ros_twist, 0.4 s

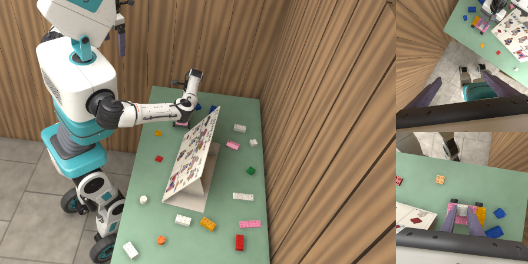R 522 -59 816, -16 14 -98, 66 75 0, 30. L 271 138 1195, 0 0 -100, 0 -100 0, 128. Base. Camera -354 -1126 2182, 47 49 -74, 79 -60 11

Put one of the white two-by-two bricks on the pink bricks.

right_twist: {linear: {x: 0.002, y: 0.002, z: 0.020}, angular: {x: 0.00, y: 0.00, z: 0.00}}
right_gripper: {position: 0.021}
left_twist: {linear: {x: 0.000, y: 0.000, z: 0.000}, angular: {x: 0.00, y: 0.00, z: 0.00}}
left_gripper: {position: 0.128}
cmd_vel: {linear: {x: 0.000, y: 0.000}, angular: {z: 0.000}}
